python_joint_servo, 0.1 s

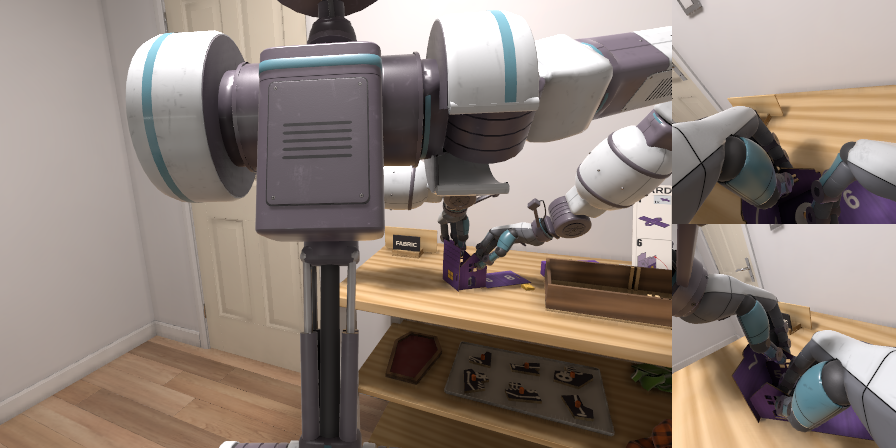R joints -32 112 8 107 26 23 103, 565 -352 76, -16 66 -74, 97 23 0, 0, tips 23 53 150, 29 69 153, 6 72 154. L joints 98 -1 -97 93 36 -90 118, 636 -304 92, 7 -19 -98, -96 -27 -1, 0, tips 23 -52 150, 29 -69 153, 6 -70 153. Torso joints 480. Base. Camera -515 -57 473, 96 10 -24, 9 -99 -4
right.servo_j([-0.554, 1.949, 0.142, 1.876, 0.449, 0.394, 1.791])
right.gripper.move(0.000)
right.move_thumb(0.023, 0.053, 0.150)
right.move_index(0.029, 0.069, 0.153)
right.move_middle(0.006, 0.072, 0.154)
left.servo_j([1.704, -0.022, -1.694, 1.629, 0.622, -1.577, 2.055])
left.gripper.move(0.000)
left.move_thumb(0.023, -0.052, 0.150)
left.move_index(0.029, -0.069, 0.153)
left.move_middle(0.006, -0.070, 0.153)
torso.move(0.480)
base.move(0.000, 0.000, 0.000)

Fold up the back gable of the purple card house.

right.servo_j([-0.548, 1.951, 0.133, 1.876, 0.447, 0.395, 1.794])
right.move_thumb(0.023, 0.068, 0.144)
right.move_index(0.029, 0.053, 0.146)
right.move_middle(0.006, 0.067, 0.152)
left.servo_j([1.701, -0.024, -1.697, 1.618, 0.622, -1.570, 2.049])
left.move_thumb(0.024, -0.068, 0.144)
left.move_index(0.029, -0.055, 0.148)
left.move_middle(0.007, -0.065, 0.151)
